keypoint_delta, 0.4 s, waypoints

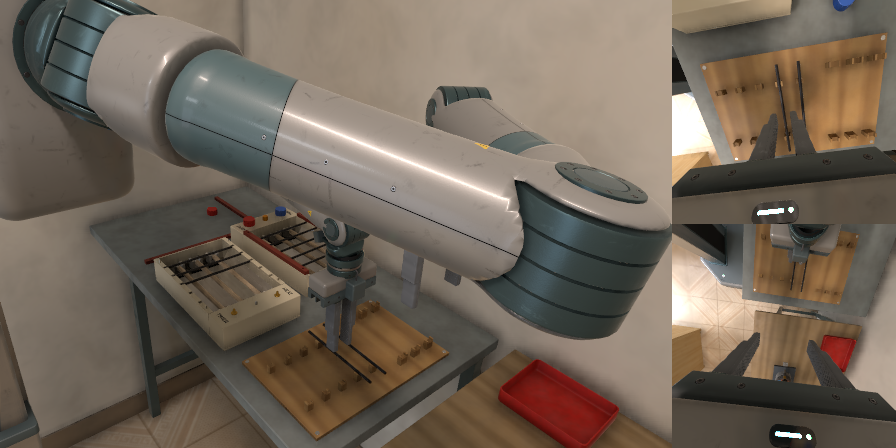R 166 425 648, 0 100 0, 76 0 65, 88. L 41 667 811, 0 100 0, 76 0 65, 24. Base. Camera 725, 2 45 89, 100 -5 0

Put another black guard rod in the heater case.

R500500500 L499533500500500500500500500 B500500500
